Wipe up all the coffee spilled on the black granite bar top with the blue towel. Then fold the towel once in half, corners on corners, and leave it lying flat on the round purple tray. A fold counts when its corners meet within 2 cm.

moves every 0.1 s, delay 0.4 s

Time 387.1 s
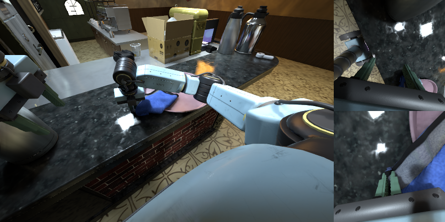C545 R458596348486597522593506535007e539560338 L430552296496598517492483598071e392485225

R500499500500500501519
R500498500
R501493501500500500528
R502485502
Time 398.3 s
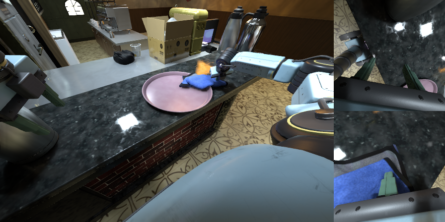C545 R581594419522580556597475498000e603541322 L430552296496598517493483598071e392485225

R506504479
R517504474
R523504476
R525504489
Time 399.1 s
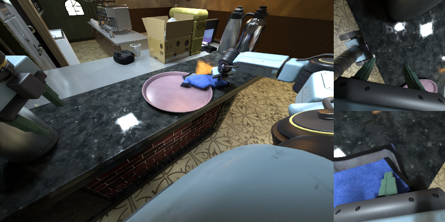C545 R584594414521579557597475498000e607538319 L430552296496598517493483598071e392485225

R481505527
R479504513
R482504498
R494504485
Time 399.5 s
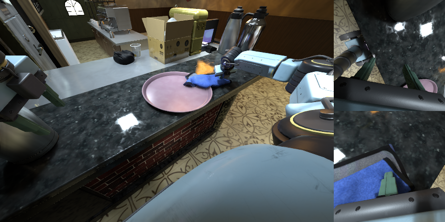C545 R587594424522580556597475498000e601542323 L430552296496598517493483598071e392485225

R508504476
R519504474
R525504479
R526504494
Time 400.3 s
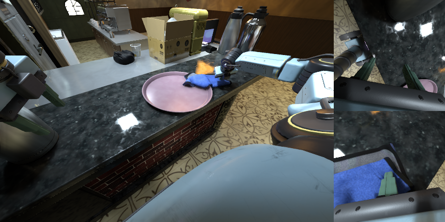C545 R589594417521580557597475498000e608537318 L430552296496598517493483598071e392485225

R480505525
R480504510
R486504493
R498504481
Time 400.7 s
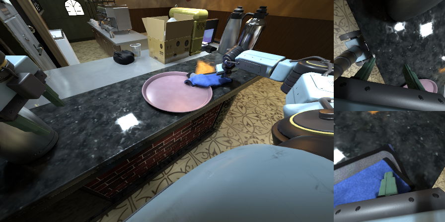C545 R590594427522580556597475498000e600543325 L430552296496598517493483598071e392485225

R511504475
R521504476
R525504482
R524504496
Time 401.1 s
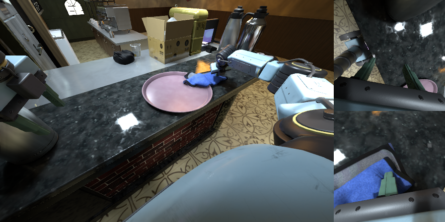C545 R585594426522579557597475498000e599543325 L430552296496598517493483598071e392485225

R522504510
R523504517
R526504516
R530504514
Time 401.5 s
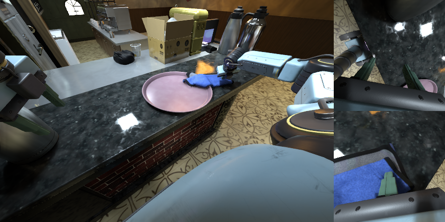C545 R592594419522579557597475498000e607538319 L430552296496598517493483598071e392485225

R532504513
R530505512
R524504510500500500510
R514498506500500500506
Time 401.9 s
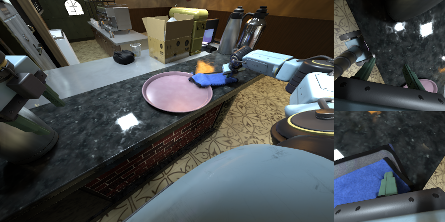C545 R604594426521580556597475499000e604541321 L430552296496598517493483598071e392485225

R504492502499500499508
R497486500
R495480499500500500505
R495480499
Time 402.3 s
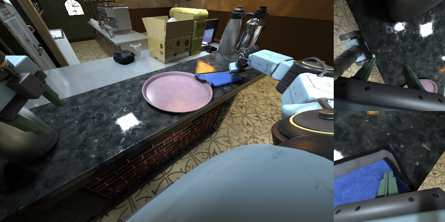C545 R614594429521580556597475498008e601542324 L430552296496598517493483598071e392485225

R496484500
R498492500
hold
hold
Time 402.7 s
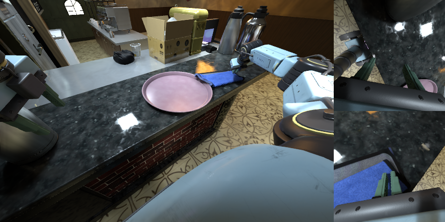C545 R612586429522580556597475499009e602540323 L430552296496598517493483598071e392485225

R492500501500499501506
R481500502499498503517
R467500504498497505500
R456499505498496507513
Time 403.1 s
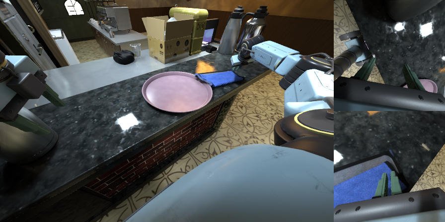C545 R611584429522580556597475499009e602539323 L430552296496598517493483598071e392485225

R450499505498496508500e488501509
R449499505498495508512
R449499506497495508500
R449501506497495508508
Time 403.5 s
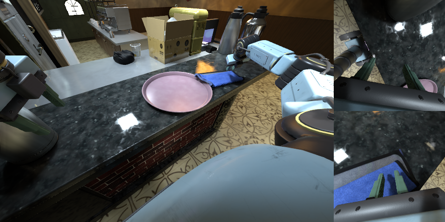C545 R598584431513582555598482503039e599541326 L430552296496598517493483598071e392485225

R451505506498496507500
R456510507499497506500
R465518507
R474524506
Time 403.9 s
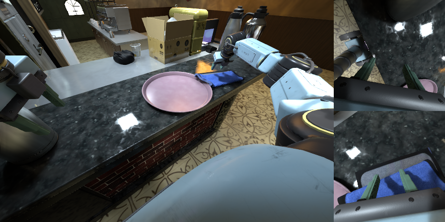C545 R576584433499585552599494511059e591542331 L430552296495598517493483598071e392485225

R486523504
R495518502500500501500
R500512500
R500508500500500500500
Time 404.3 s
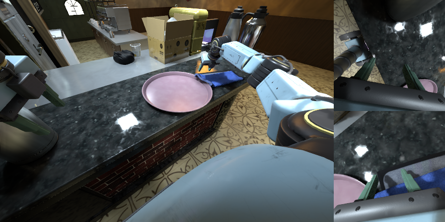C545 R561589436494586551599499513059e584544334 L430552296496598517493483598071e392485225

hold
R500503500
R500503500
hold
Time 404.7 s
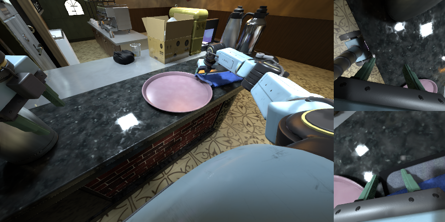C545 R558596436493586551599500513059e581548335 L430552296496598517493483598071e392485225

R500503500499500500486
hold
R499503500499501501490
R498503500500501502490
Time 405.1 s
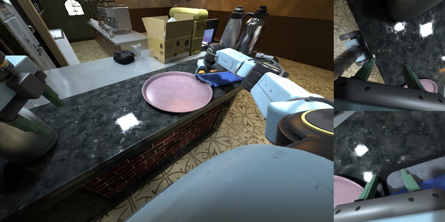C545 R558596436493585552599500513059e581548335 L430552296496598517493483598071e392485225

R498503500500501502490
R499503500499500501490
R499503500499499500490
R499503500499499499490
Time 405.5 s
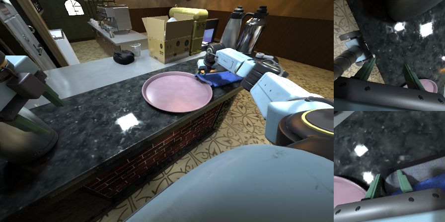C545 R559596437493585552599500512035e581548336 L430552296496598517493483598071e392485225

R499503500500499499490
R499503500500499500492
R499502500499499500494
R499498499
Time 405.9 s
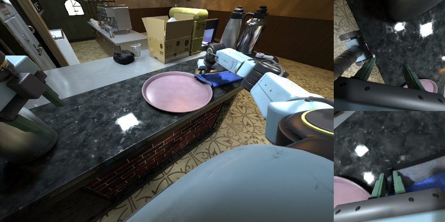C545 R559596436494586551599500512015e580548336 L430552296496598517493483598071e392485225

R499492498
R500482497
R500473497
R500469496
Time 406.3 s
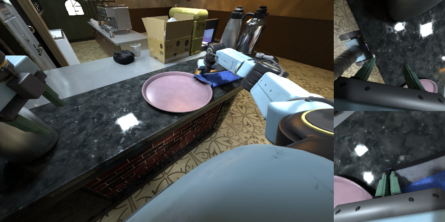C545 R559596436493586551599500513007e580548336 L430552296496598517493483598071e392485225

R498468494
R494474488
R490482482
R484491475
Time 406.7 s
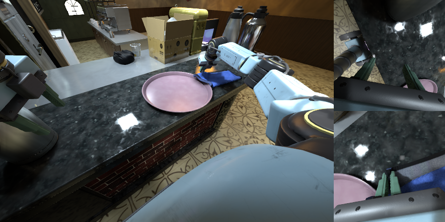C545 R558586435493586551599500513007e583544335 L430552296496598517493483598071e392485225

R479497469
R478500466
R478501466
R477502465499499500500
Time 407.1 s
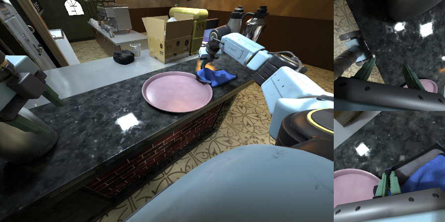C545 R554577427493586551599500513007e589541332 L430552296496598517493483598071e392485225

R476503464497497499500
R475506462495495499500
R474508460493493499500
R475510459492492498500
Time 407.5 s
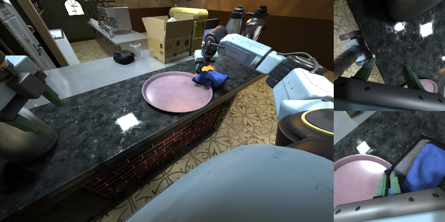C545 R546577414493586551599500513007e595541328 L430552296496598517493483598071e392485225

R475510459491491498500
R474510459491491498500
R473509460492492498500e493501505
R469508464493494499500
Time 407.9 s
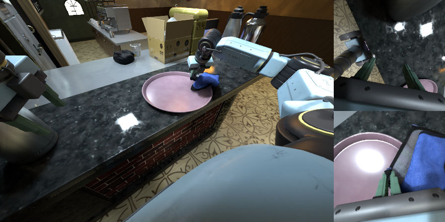C545 R533581395491590542597499523007e598541326 L430552296496598517493483598071e392485225

R465505468494496500500
R460504471494498501500
R458503474496499502500
R457502475496499502500
